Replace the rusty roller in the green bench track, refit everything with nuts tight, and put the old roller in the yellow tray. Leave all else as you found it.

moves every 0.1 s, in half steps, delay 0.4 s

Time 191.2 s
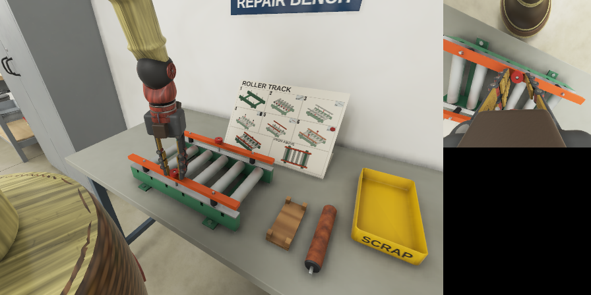C531 R464594376500600500401500515037e450427339

R501498496500390500500
R501496496500390500500
R500496498500388500500
R500496498500388500500
R500498498500390500500
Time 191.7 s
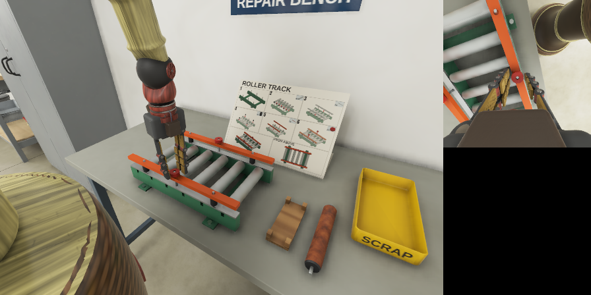C531 R464593376500600500431500428037e450427339

R499498496500390500500
R499496496500390500500
R500496498500388500500
R500496498500388500500
R500498498500390500500
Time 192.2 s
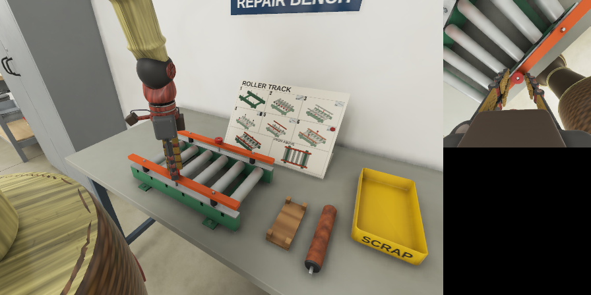C531 R464593376500600500526500404037e450427339

R501498496500390500500
R501496496500390500500
R500496498500388500463
R500496498500388500500
R499498496500396500500
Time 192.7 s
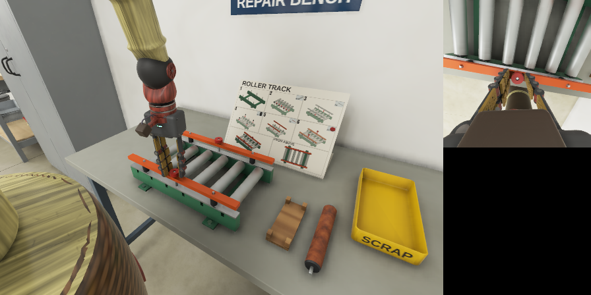C531 R464593376500600500596500473037e450427339

R499498496500436500500
R498496498502476500500
R500496498
hold
R500496498500502498500
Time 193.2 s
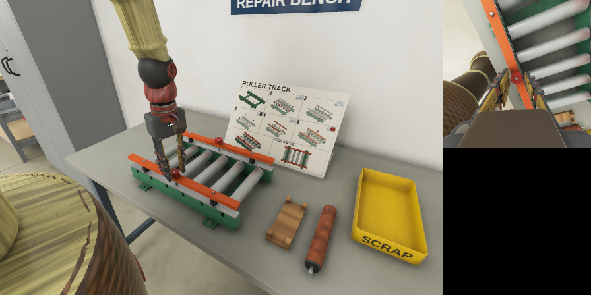C531 R464593376500600500573500568036e450427339

hold
R500496498500500500500
hold
hold
R500496498500528500500
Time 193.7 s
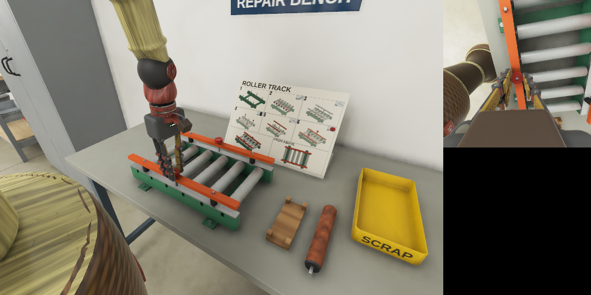C531 R464594376500600500566500575027e450427339

R500496498500554500500
R500496498500564500500
R500496498500564500500
R500496498500566500500
R500496498500566500500
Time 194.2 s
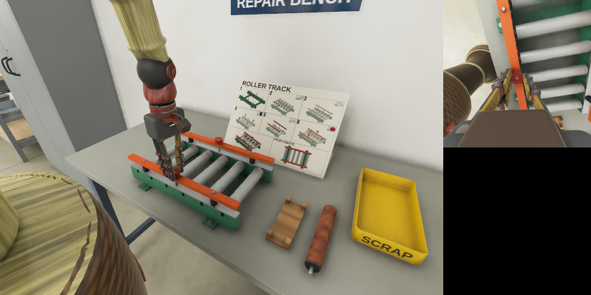C531 R464594376500600500572500570027e450427339

R500496498500564500500
R498496498500564500500
R498496498500566500500
R498496498500566500500
R498496500502564500500
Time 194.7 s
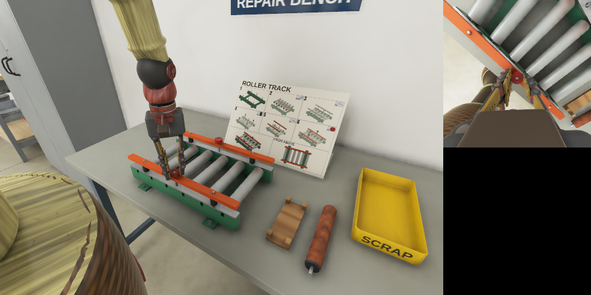C531 R464594375500600500599500516027e450427339

R498496500502564500500
R498496500502566500500
R498496500500566500500
R498496500500564500500
R498496500502564500500
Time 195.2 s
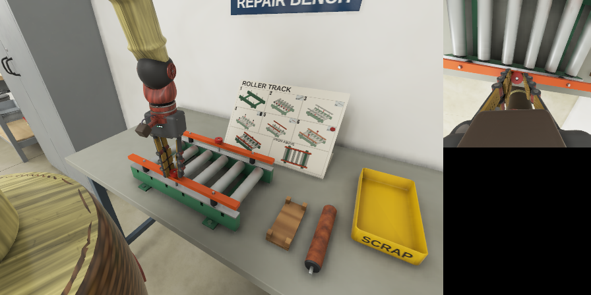C531 R464594375500600500588500452027e450427339

R498496500502566500500
R498496500502566500500
R498496500502566500500
R498496500502566500500
R500496500502566500500
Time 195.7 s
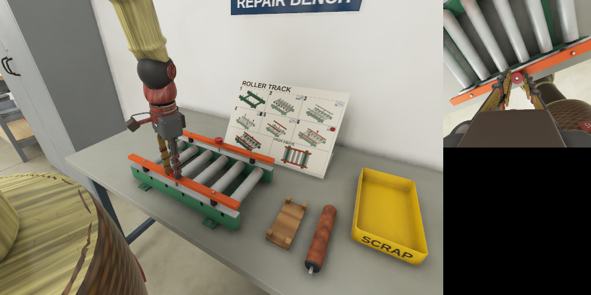C531 R464594375500600500550500413027e450427339

R500496502502562500500
R500496500500548500500
R502496500500532500500
R502496500502526500500
R502496500502524500500
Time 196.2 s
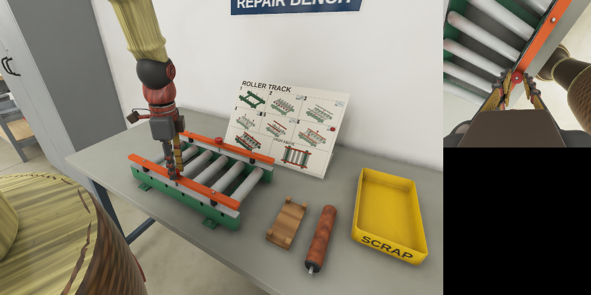C531 R463594375500600500492500400027e450427339

R502496500502524500500
R504496499500524500500
R504496499500524498500
R500496498500494500500
hold
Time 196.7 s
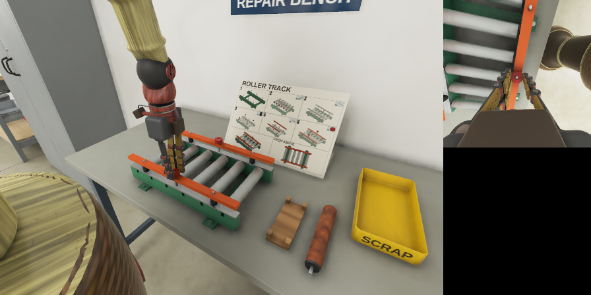C531 R463594375500600500461500408026e450427339

hold
hold
hold
R500496498500500500500
hold
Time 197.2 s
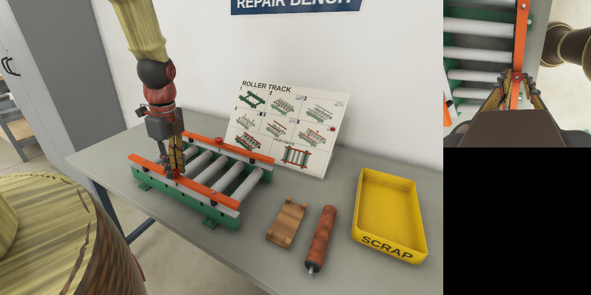C531 R463594376500600500455500411026e450427340

hold
hold
hold
hold
hold
hold
R500496498500500500513
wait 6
R499498494
R499496496
R499480496500498500500
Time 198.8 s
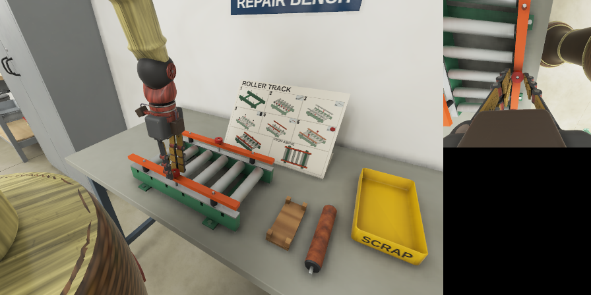C531 R463594376500600500455500411034e450427340

R500462498500496500504
R507460507502490500500
R514472516500484500500
R520486527500474500500
R526494538500466500500
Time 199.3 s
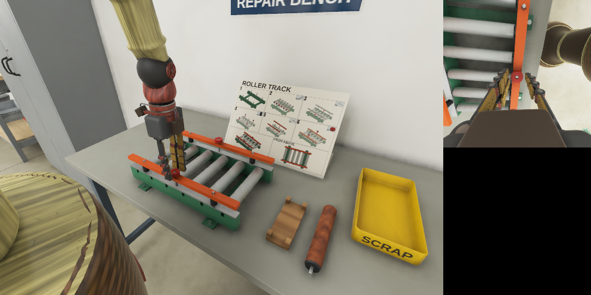C531 R463592376499600500455500411039e449426339

R530496541500462500500
R530496541500462500500
R528496541500462498500
R528496541502460498500
R530496541502460500500
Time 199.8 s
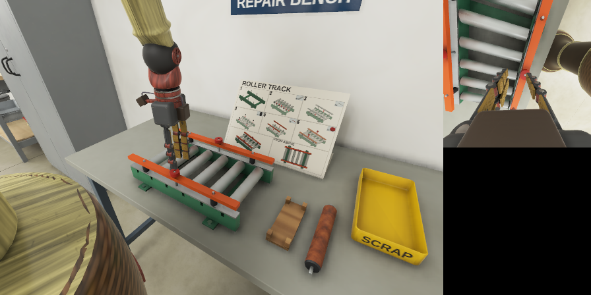C531 R467587382499600500473500404043e450424338

R530496541502462500500
R530496543502462498500
R528498541500462498500
R530496543500462500500
R530494543500462500500
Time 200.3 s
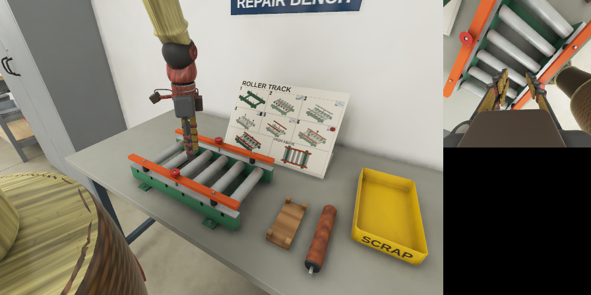C531 R476587395499600500513500401043e455429344

R530496541502462498500
R530496541502460498500
R530496541502460500500
R530496541502462500500
R528496539502464498500
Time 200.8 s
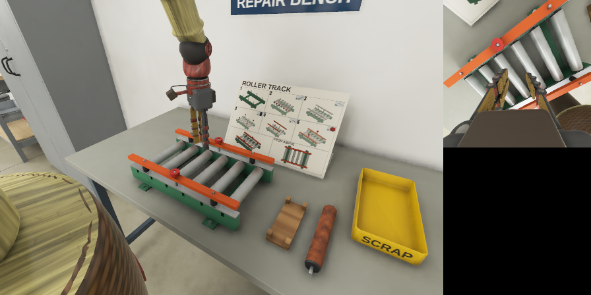C531 R484587406499600499544500410043e458433348

R525496536500466498500
R520504529500472500500
R515516521502480500500
R507526507502490500500
R502528502
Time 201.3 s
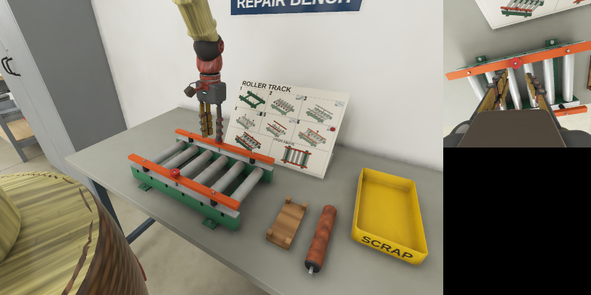C531 R492587418500600500573500432043e462439353

R500518498
R499506496500500498500
hold
R499496496500500500460
R500496498502500500460
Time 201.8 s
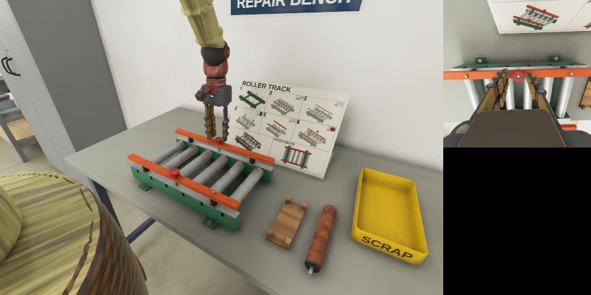C531 R495592423499600500583501444043e465445358

R500496498502500500460
R501496496500500500500
hold
R498496498500500500460
R498496498500500500464
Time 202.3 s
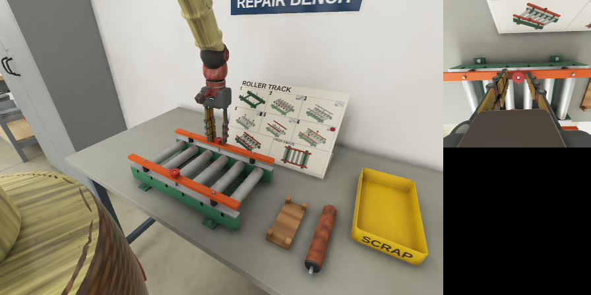C531 R495593423500600501583500444043e465446358

hold
hold
hold
hold
hold
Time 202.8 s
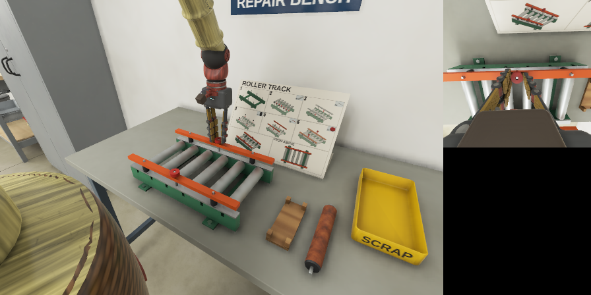C531 R496593422500600500583500444027e465446358

R494496499502526500500
R494496501502552500500
R494496501502562502500
R494496501502562502500
R494496501502564502500
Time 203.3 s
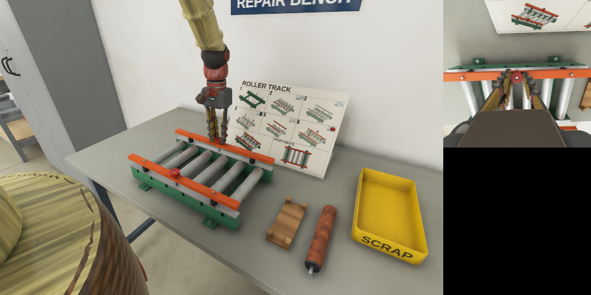C531 R496593422500600500583500444027e465446358

R494496501502562502500
R494496501502548502500
R494496501502532500500
R500496498500500500500
R500496498
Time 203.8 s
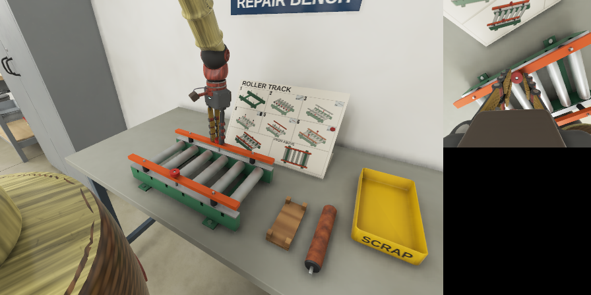C531 R496593422501600500544500410027e465446358

hold
hold
hold
R500496498500498500513
hold
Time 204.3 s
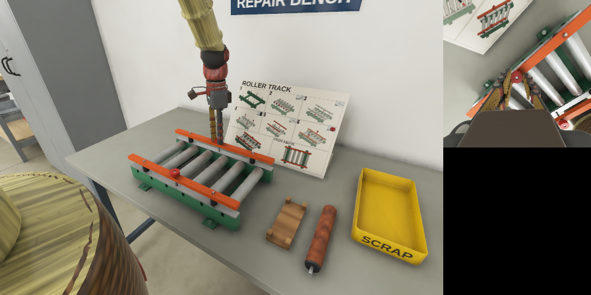C531 R496593422501600500527500404027e465446358

hold
hold
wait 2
R499496496
R499484496
R501466494500500500510
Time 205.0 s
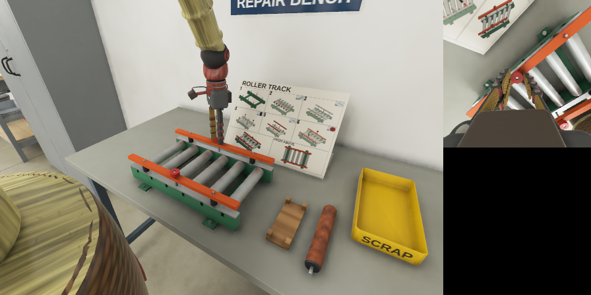C531 R496593422501600500527500404035e465446358

R511460481502496500500
R528470462500492500500
R546484440500488500500
R558492426500484500500
R563496417500480500500
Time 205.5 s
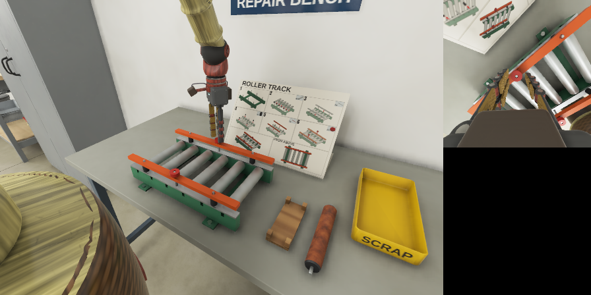C531 R496589422501600500528500404040e464444357

R566496415500480500500
R564498415500482500500
R564498415498482500500
R566496415498480500500
R564496415498480500500
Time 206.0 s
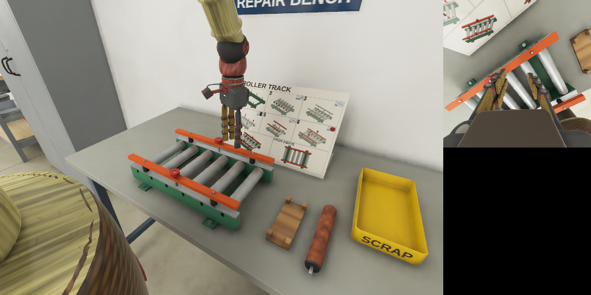C531 R510587404500600501542501409050e471438348

R564496415500480500500
R564498415500480498500
R564498415498482498500
R566498415498482500500
R565496417498480500500
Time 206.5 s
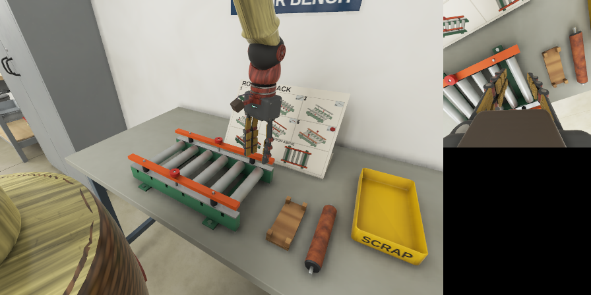C531 R527587382500600501557501418050e481435336

R566496415498480498500
R566498415500482498500
R564498415500482500500
R559514422498482500500
R551538433498484498500
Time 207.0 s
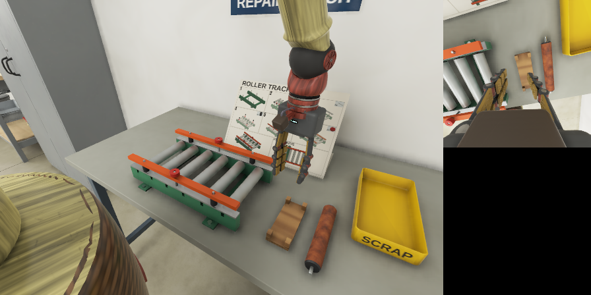C531 R544587359499600501571501430050e491434324

R534560453498488498500
R516572476
R503564492
R496544499
R496520501
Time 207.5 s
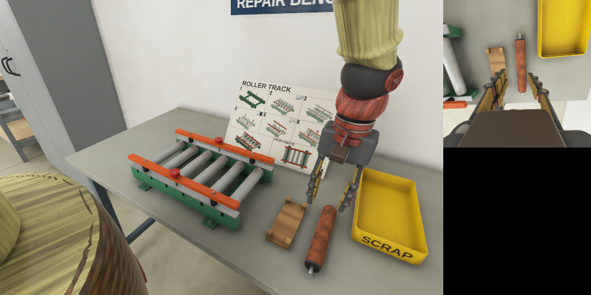C531 R560592339499600501582501442050e501438313

R494506501
hold
hold
hold
hold
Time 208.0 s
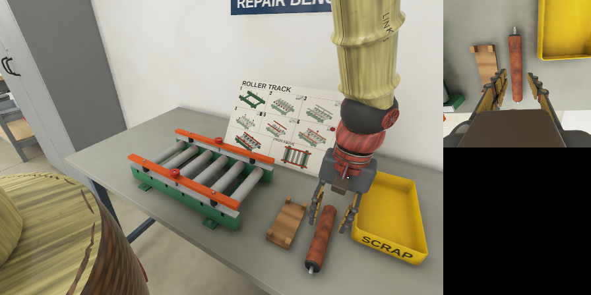C531 R561605337500600500582501443050e508448313

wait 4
R496498501
hold
hold
hold
R498510500
R498526500
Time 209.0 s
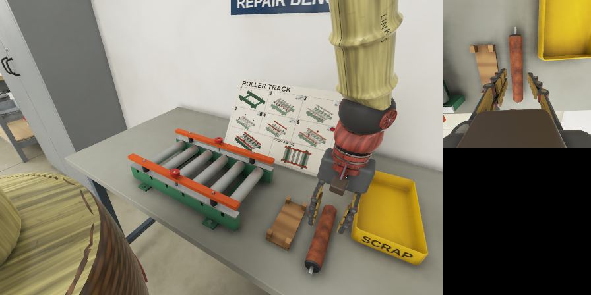C531 R561605337500600500582500443050e508449314

R496540499
R498540500
R496534499
R498522500
R498508500
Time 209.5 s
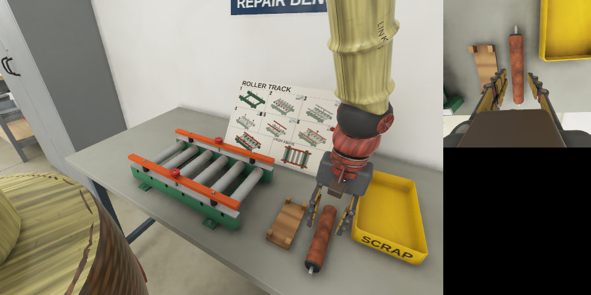C531 R561609337500600500582500443050e509451314

hold
hold
R498498498500500500478
R498498500
hold
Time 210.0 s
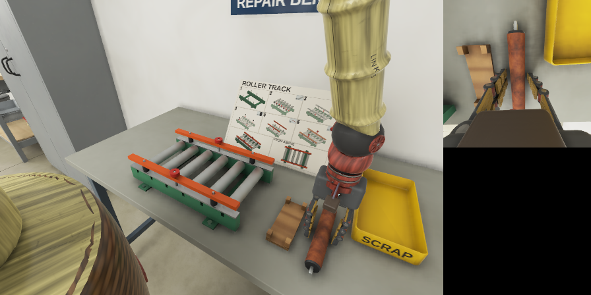C531 R561617337500600500582500443050e512458316

hold
hold
hold
hold
hold
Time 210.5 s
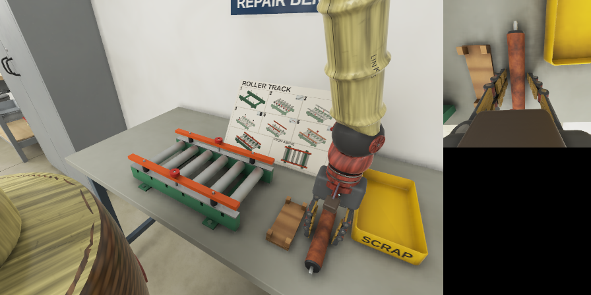C531 R561617338500600500582500443049e512458316

hold
R498496498500500500492
hold
hold
hold
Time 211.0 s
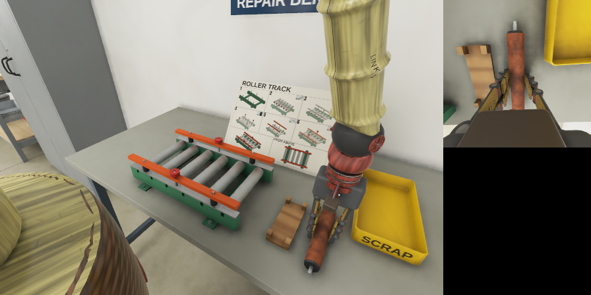C531 R561617338500600500582500443034e512458316

hold
hold
R498476500
R498454500
R502432502
R506426503
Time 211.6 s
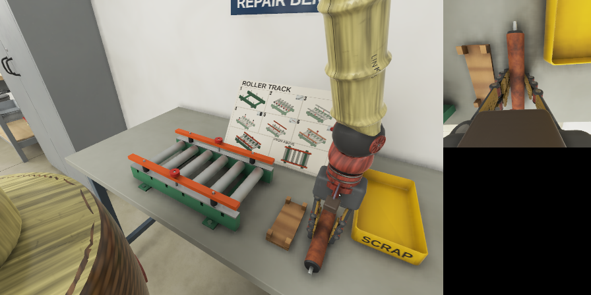C531 R561617337500600500582501443033e512458315

R530442513
R555468523500498500500
R578490532
R591498538
R593498539
